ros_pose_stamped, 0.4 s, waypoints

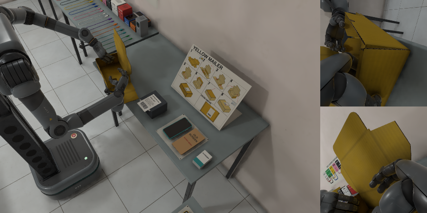R 516 -67 87, 1 99 -17, 95 5 32, 53, tips 20 14 123, 27 83 125, 6 84 124, -16 85 121. L 574 134 38, 64 -7 -76, 18 98 5, 11, tips 17 -39 121, 25 -67 124, 6 -66 123, -14 -66 121. Base. Camera 138 -1083 1125, 35 50 -79, 83 -56 1
right_pose: {position: {x: 0.5161, y: -0.0673, z: 0.0868}, orientation: {x: -0.446, y: -0.621, z: -0.527, w: 0.372}}
right_gripper: {position: 0.0529}
right_thumb: {thumb_x: 0.0199, thumb_y: 0.0141, thumb_z: 0.1232}
right_index: {index_x: 0.0269, index_y: 0.0832, index_z: 0.1248}
right_middle: {middle_x: 0.0056, middle_y: 0.0839, middle_z: 0.1243}
right_ring: {ring_x: -0.0160, ring_y: 0.0851, ring_z: 0.1205}
left_pose: {position: {x: 0.5741, y: 0.1343, z: 0.0381}, orientation: {x: 0.093, y: 0.935, z: -0.005, w: 0.343}}
left_gripper: {position: 0.0108}
left_thumb: {thumb_x: 0.0172, thumb_y: -0.0395, thumb_z: 0.1206}
left_index: {index_x: 0.0254, index_y: -0.0675, index_z: 0.1239}
left_middle: {middle_x: 0.0056, middle_y: -0.0661, middle_z: 0.1232}
left_ring: {ring_x: -0.0143, ring_y: -0.0657, ring_z: 0.1205}
base: {forward: 0.0000, left: 0.0000, turn_left: 0.000}

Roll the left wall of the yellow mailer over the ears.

right_pose: {position: {x: 0.5162, y: -0.0680, z: 0.0811}, orientation: {x: -0.450, y: -0.617, z: -0.523, w: 0.378}}
right_gripper: {position: 0.0562}
right_thumb: {thumb_x: 0.0169, thumb_y: 0.0106, thumb_z: 0.1231}
right_index: {index_x: 0.0268, index_y: 0.0834, index_z: 0.1248}
right_middle: {middle_x: 0.0056, middle_y: 0.0841, middle_z: 0.1243}
right_ring: {ring_x: -0.0159, ring_y: 0.0838, ring_z: 0.1206}
left_pose: {position: {x: 0.5812, y: 0.1339, z: 0.0332}, orientation: {x: 0.096, y: 0.913, z: -0.004, w: 0.397}}
left_gripper: {position: 0.0006}
left_thumb: {thumb_x: 0.0198, thumb_y: -0.0550, thumb_z: 0.1144}
left_index: {index_x: 0.0244, index_y: -0.0565, index_z: 0.1209}
left_middle: {middle_x: 0.0056, middle_y: -0.0610, middle_z: 0.1221}
left_ring: {ring_x: -0.0143, ring_y: -0.0635, ring_z: 0.1205}
base: {forward: 0.0001, left: 0.0000, turn_left: 0.000}
